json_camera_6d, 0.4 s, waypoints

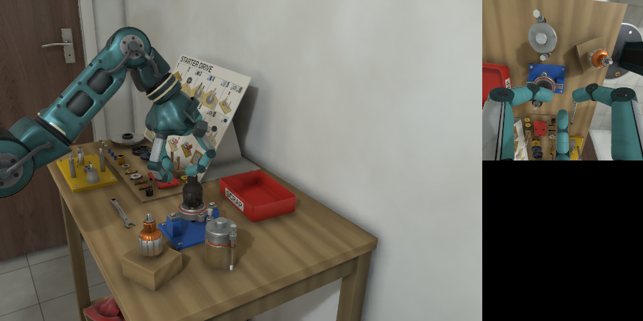R -122 30 801, -3 92 39, -99 2 -11, 34, tips 0 -26 136, 22 13 136, -22 12 136. Base. Camera 494, 2 -92 -39
{"arm": {"position": [-0.122, 0.030, 0.801], "rotation": [0.111, 0.388, -0.915, -0.993, 0.017, -0.113], "gripper": 0.034, "thumb": [0.000, -0.026, 0.136], "index": [0.022, 0.013, 0.136], "middle": [-0.022, 0.012, 0.136]}, "base": [0.000, 0.000, 0.000]}

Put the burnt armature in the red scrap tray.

{"arm": {"position": [-0.100, 0.003, 0.846], "rotation": [0.190, 0.386, -0.903, -0.982, 0.052, -0.184], "gripper": 0.034, "thumb": [0.000, -0.026, 0.136], "index": [0.021, 0.012, 0.136], "middle": [-0.021, 0.012, 0.136]}, "base": [0.000, 0.000, 0.000]}
